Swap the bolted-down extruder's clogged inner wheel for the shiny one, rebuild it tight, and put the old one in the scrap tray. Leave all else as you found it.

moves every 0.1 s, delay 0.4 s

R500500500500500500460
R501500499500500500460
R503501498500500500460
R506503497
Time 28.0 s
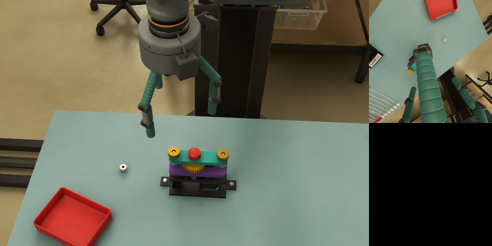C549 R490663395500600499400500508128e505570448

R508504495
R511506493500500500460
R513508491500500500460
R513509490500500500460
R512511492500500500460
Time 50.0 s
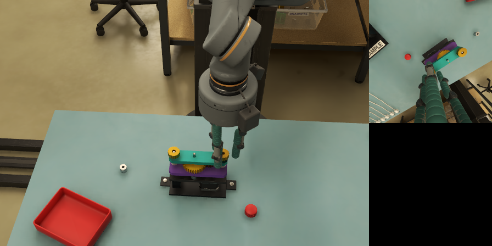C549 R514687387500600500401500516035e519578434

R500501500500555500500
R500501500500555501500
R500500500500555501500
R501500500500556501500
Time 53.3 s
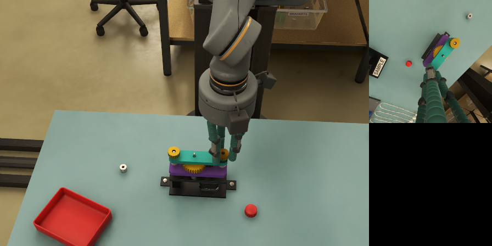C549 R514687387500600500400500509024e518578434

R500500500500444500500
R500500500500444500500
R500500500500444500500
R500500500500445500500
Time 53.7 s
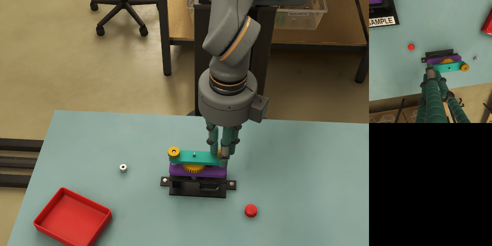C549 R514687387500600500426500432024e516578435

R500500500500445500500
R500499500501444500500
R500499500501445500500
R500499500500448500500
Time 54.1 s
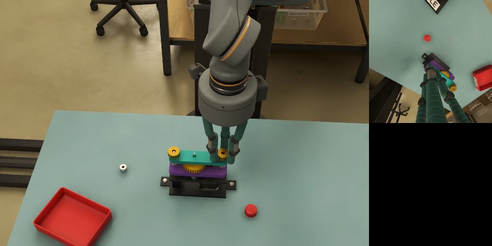C549 R514687387500600500501500400024e515579435

R500499500500468499500
R500499500500489500500
hold
hold
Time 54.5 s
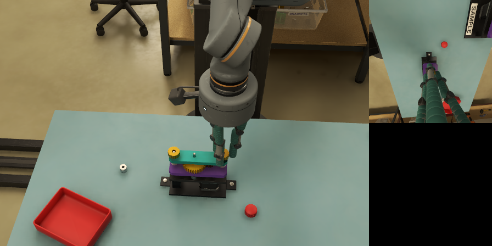C549 R514687387500600500574501433024e514579435

R500499500500502500511
R500499500500507500500
R500499500500526500500
R500500500500545500500
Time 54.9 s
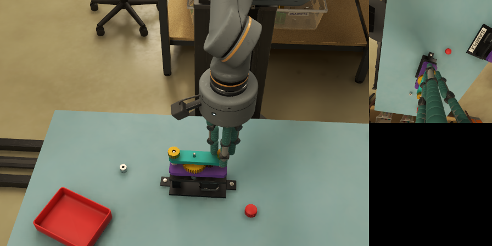C549 R514687387500600500586500448024e514580435

R500500500500554500500
R500500500500556501500
R500500500500555501500
R500500500500555500500
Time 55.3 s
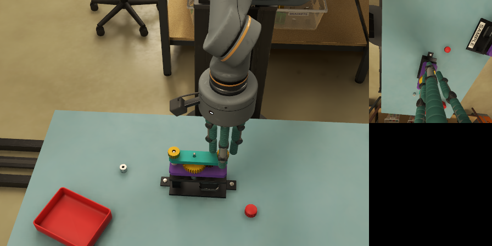C549 R514686387500600500569500427035e514579435

R500500500500556500500
R500501500500555501500
R500501500500556501500
R500500500500556500500
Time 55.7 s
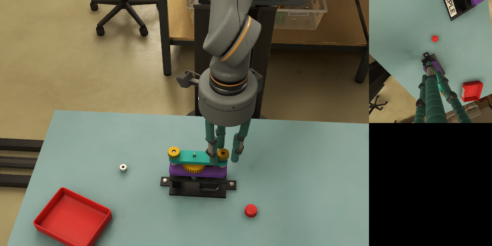C549 R514686387500600500493500400035e515578435

R500500500500555500500
R500500500500554501500
R500500500500555501500
R500500500500556500500
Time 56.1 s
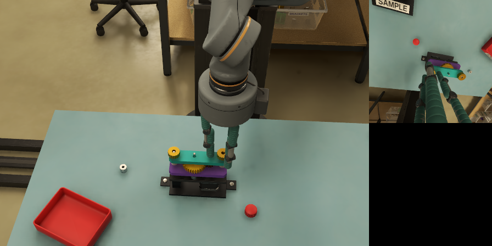C549 R514686387500600500421500439035e517578434

R500500500500556500500
R500500500500555501500
R500500500500555501500
R500500500500555501500
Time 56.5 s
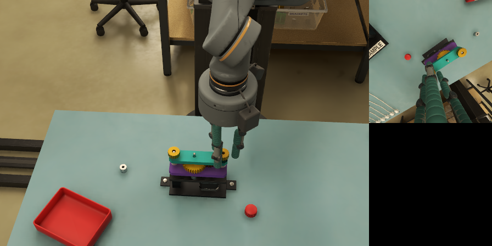C549 R514686387500600500402500517035e519578434

R500500500500555500500
R500500500500555500500
R500500500500555501500
R500500500500556501500
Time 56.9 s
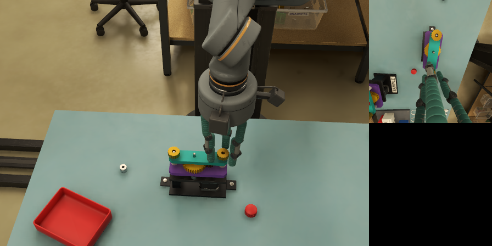C549 R514687387500600500446500584035e521578434

R501500500500555501500
R500500500500555501500
R500500500500555500500
R500500500500551500500
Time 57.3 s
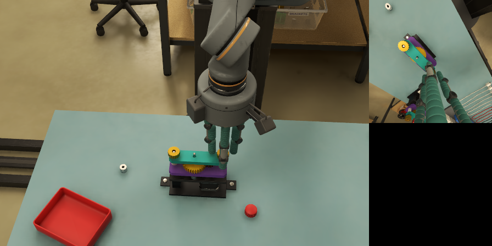C549 R514687387500600500526500596035e523578434

R500500500500532501500
R500500500500511501500
hold
hold
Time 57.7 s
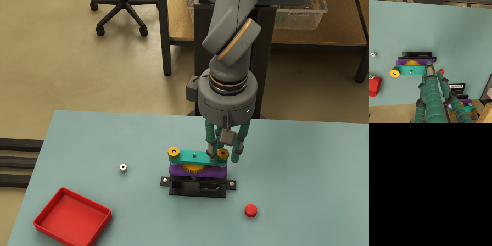C549 R514687387501600500589500545035e525579434

R500500500500497500485
R500500500500492500500
R500500500500474500500
R500500500500456499500
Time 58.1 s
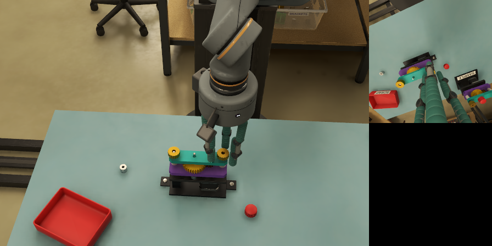C549 R514687387500600500596500528035e526579434

R500500500500446499500
R500500500500444500500
R500500500500445500495
R500500500500445499500
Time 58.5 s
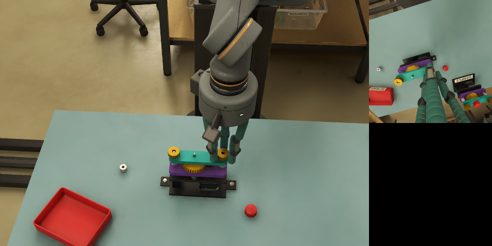C549 R514687387500600500589500545025e525579434

R500500500500444499500
R500500500500444499500
R500500500500444500500
R500500500500445500500
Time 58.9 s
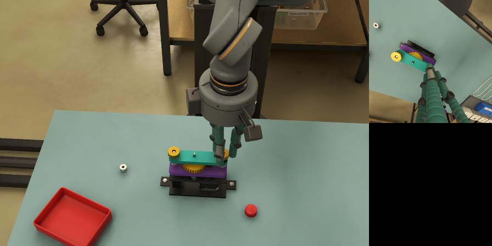C549 R514687387500600500529500596024e523578434

R500500500500445499500
R500500500501444499500
R500500500501445500500
R500500500500445500500
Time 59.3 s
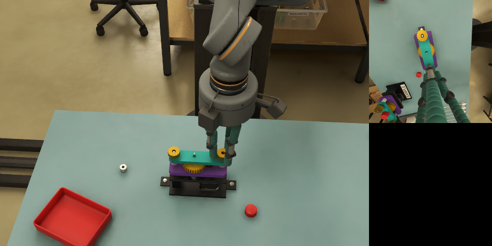C549 R514687387500600500440500580024e521578434

R500500500500444499500
R500501500500445499500
R500501500500444500500
R500501500500445500500
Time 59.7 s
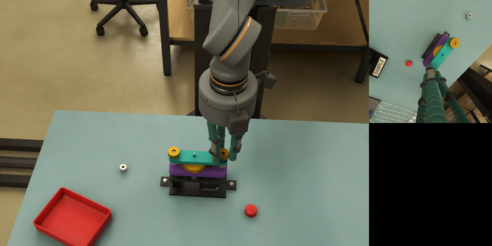C549 R514686387500600500400500509024e519578434

R500501500500445500500
R500501500500444500500
R500501500500445500500
R500501500500445500500
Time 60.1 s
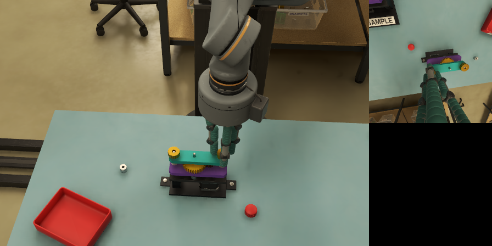C549 R514686387500600500427500432024e517578435

R500500500501444500500
R500500500501444500500
R500499500500445499500
R500499500500449499500
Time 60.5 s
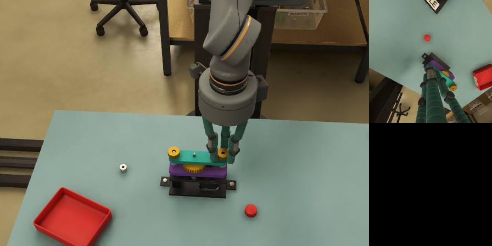C549 R514686387500600500501500400024e515578435

R500499500500468500500
hold
hold
R500499500500500500500
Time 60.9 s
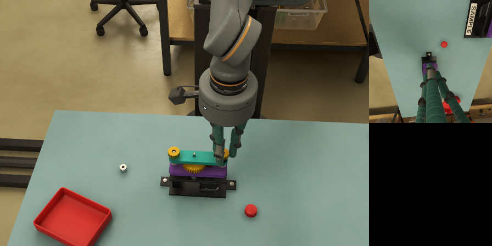C549 R514686387500600500574500433024e514579436

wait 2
R500499500500502500511
R500499500500507500500
R500499500500526500500
R500500500500545500500
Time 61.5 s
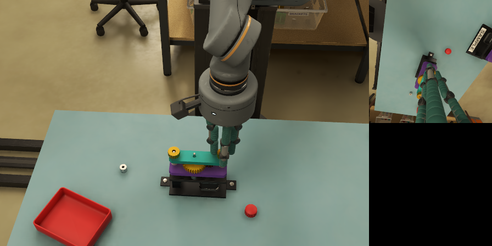C549 R514686387500600500586500448024e514579436

R500501500500554500500
R500501500500555500500
R500500500500556501500
R500500500500555501500
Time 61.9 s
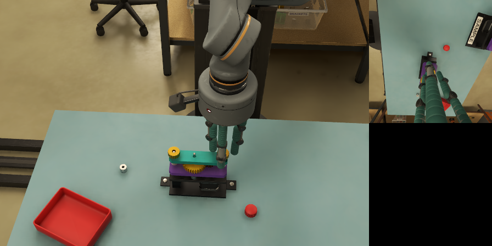C549 R514686387500600500561500421035e514579436

R500500500500555500500
R500500500500555500500
R500500500500556500500
R501500500500555500500
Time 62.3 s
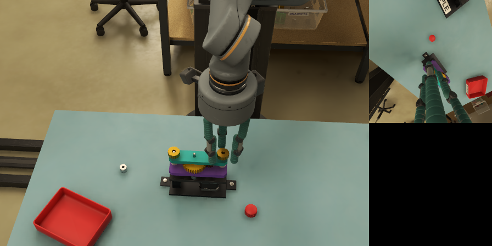C549 R513686387500600500482500402035e516578435

R500500500500555500500
R500500500500555501500
R500500500500555501500
R500500500500556500500
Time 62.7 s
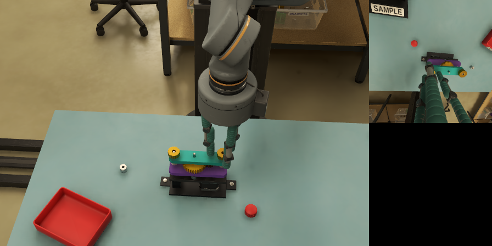C549 R514686387500600500421500439035e517578435

R500500500500555500500
R500500500500555500500
R500500500500555501500
R500500500500556501500
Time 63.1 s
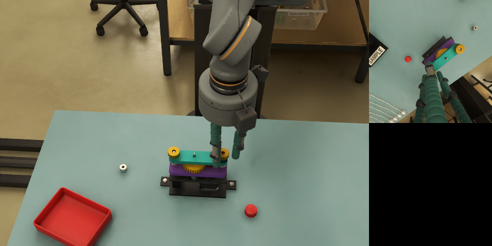C549 R514686387500600500404500527035e519578434

R500501500500555501500
R500501500500555500500
R500500500500555500500
R500500500500555501500
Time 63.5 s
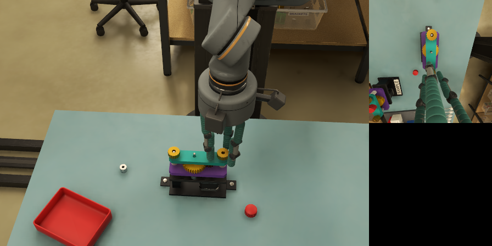C549 R514686387500600500456500590035e521578434

R500500500500556501500
R501500500500555500500
R500500500500555500500
R500500500500552501500
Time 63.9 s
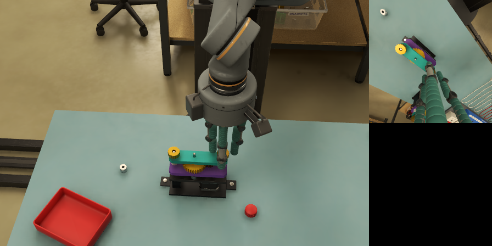C549 R513686387500600500537500593035e523578434

R500500500500533501500
hold
hold
hold
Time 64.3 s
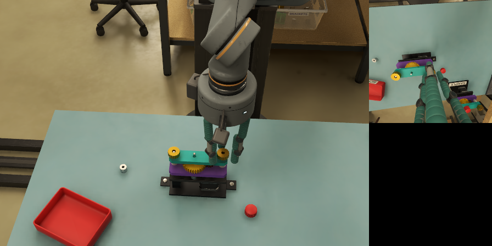C549 R513686387500600500589500546035e525579434

R500500500500498500485
R500500500500493500500
R500500500500474500500
R500500500500455500500
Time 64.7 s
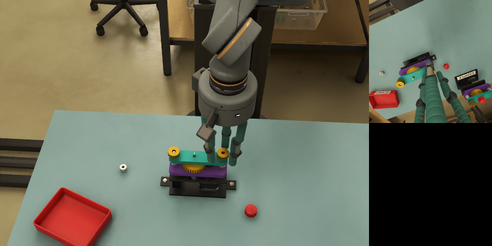C549 R513686387500600500596500528035e526579434

R500500500500446499500
R500500500500445499500e491497499
R500500500500444500495
R500500500500445500500
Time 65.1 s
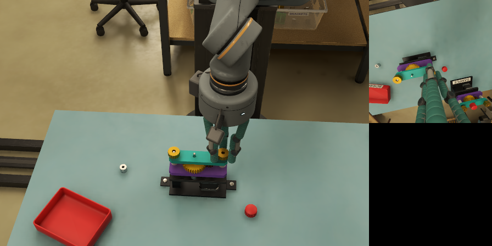C549 R514686387500600500579500561024e525579434

R500500500500445500500
R500500500500444499500
R500500500500445499500
R500500500500445500500
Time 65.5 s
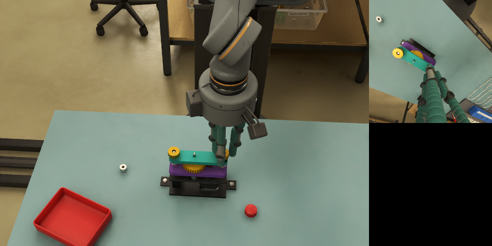C549 R514686387500600500509500600024e522578434

R500500500500445500500
R500500500500444499500
R500500500500444500500
R500500500500445500500
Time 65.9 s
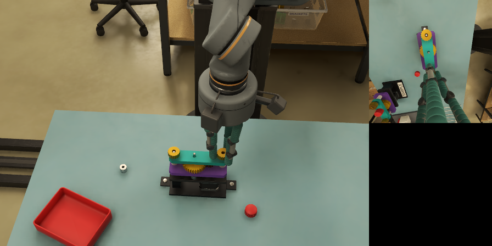C549 R514686387500600500432500574024e520577434

R500500500501444500500
R500500500501444500500
R500500500500445499500
R500500500500445499500
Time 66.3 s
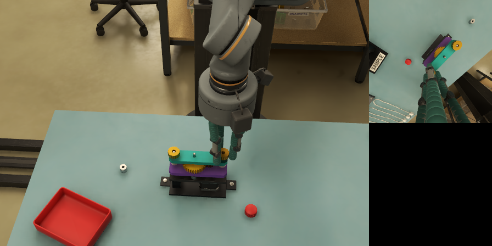C549 R514686387500600499400500499024e518577434

R500500500500445500500
R500499500500444500500
R500499500500444500500
R500498500500444500500
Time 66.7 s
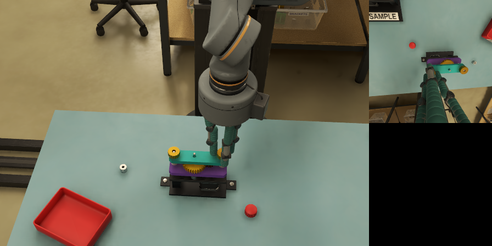C549 R514686387500600500434500425024e516578435

R500498500500444500500
R500499500500445500500
R500499500500445500500
R500499500501449499500
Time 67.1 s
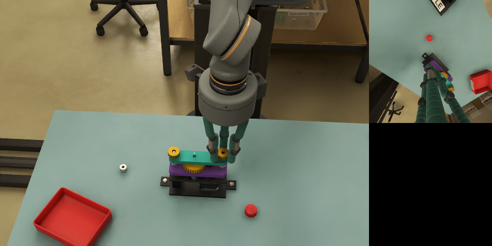C549 R514686387500600500511500401024e515578435

R500499500501468500500
R500500500500488500500
hold
hold
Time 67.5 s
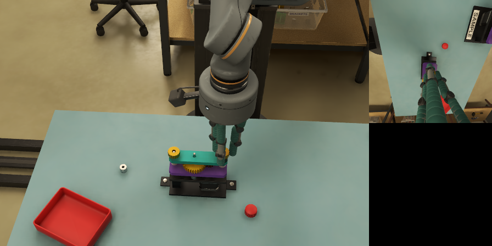C549 R514685387500600500579500439024e513579436

R499493500500509500500
R500486499500517500500
R501479500500519500500
R503477500500519500500
